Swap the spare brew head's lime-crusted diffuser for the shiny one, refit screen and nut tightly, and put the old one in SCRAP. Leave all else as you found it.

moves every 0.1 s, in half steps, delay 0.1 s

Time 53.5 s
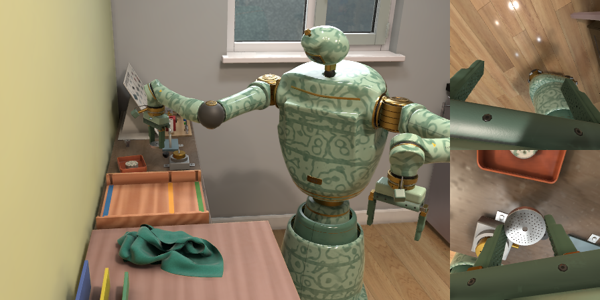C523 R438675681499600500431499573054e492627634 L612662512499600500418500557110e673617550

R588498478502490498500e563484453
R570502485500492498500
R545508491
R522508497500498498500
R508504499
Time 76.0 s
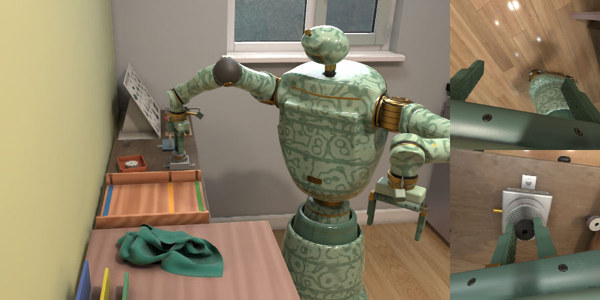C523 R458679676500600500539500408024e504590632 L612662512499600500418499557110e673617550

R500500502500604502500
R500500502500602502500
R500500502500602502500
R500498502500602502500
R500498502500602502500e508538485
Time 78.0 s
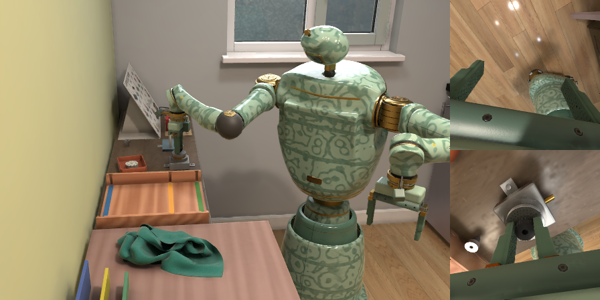C523 R458679676500600499529501596024e507633624 L612662512499600500418500557110e673617550

R502498502502602500500e503538508
R502498502502598500500
R502498500502588500500
R502498500502556500500
hold
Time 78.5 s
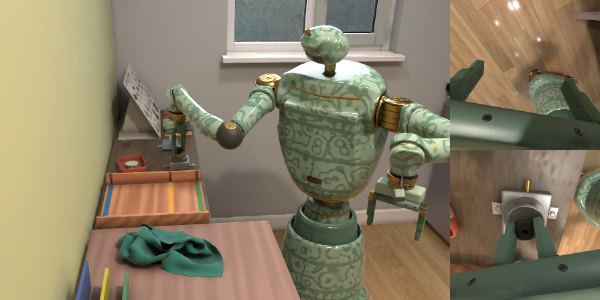C523 R458679676499600499592501539024e507643627 L612662512499600500418500557110e673617550

hold
hold
R502498500502490500513
R502498500502476500500
R500498502502444498500
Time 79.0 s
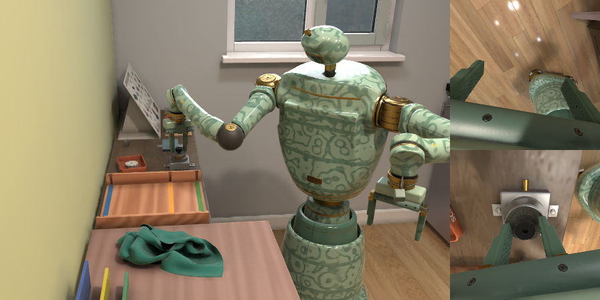C523 R458679676499600500592501540037e508644627 L612662512499600500418499557110e673617550

R500500502502414498500e498460488
R500500502500400500500
R500498500500398500500
R500498500500398498500
R500498500502398498500
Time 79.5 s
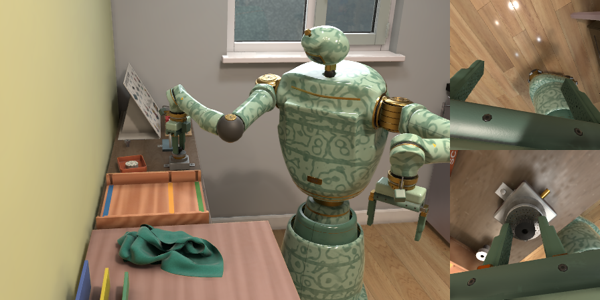C523 R458679676500600500533500594037e507636624 L612662512499600500418499557110e673617550

R500498502500398500500e499458494
R502500502500396500500
R502500502500398500500
R500500500500398500500e500458498
R500498500502396500500
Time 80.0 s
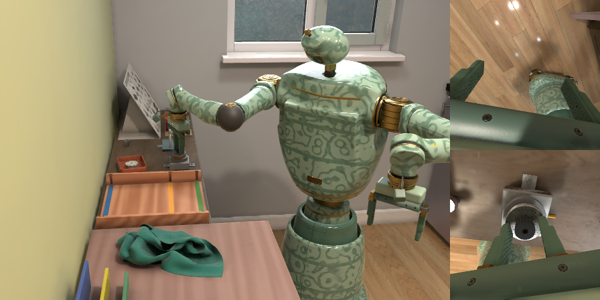C523 R458679676500600499442500582037e507625623 L612662512499600500418499557110e673617550

R500498502502396500500
R500498502500398498500
R500498502500398498500e495456505
R500498500500396500500
R502498500500398500500
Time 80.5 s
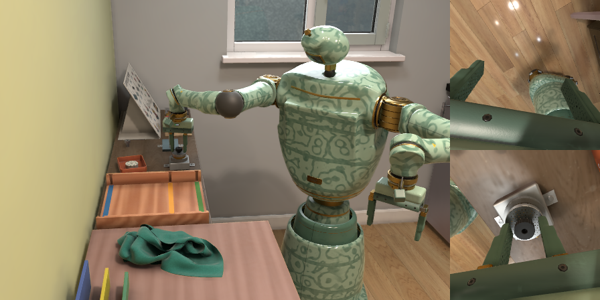C523 R458679676500600500400500500037e506614624 L612662512499600500418499557110e673617550

R502500502502398500500e496458511
R500500502502398500500
R500498502500396500500
R500498502500396498500
R502500502500398498500
